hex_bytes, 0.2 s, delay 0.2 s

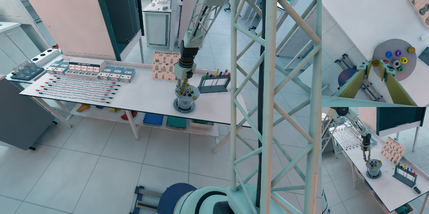R 156 638 673, 0 100 0, 82 0 57, 29. Base. Camera 865, 0 78 63, 100 0 0

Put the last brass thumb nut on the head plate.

7F77FA83A800800800F0F800800800
